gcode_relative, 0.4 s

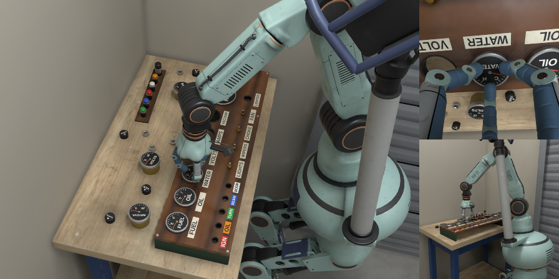R 333 154 85, 0 -1 -100, 57 82 -1, 26, tips 0 -18 147, 20 12 146, -18 12 147. Camera 172 896 1084, 11 -65 -75, -97 -22 5

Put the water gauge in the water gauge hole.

G91 G1 X47.3 Y-12.8 Z20.0 A0.3 B0.1 C0.5 S73.1
M100 (thumb) 0.0 -23.5 -1.3
M100 (index) 14.1 7.6 -0.7
M100 (middle) -16.9 10.2 -0.5
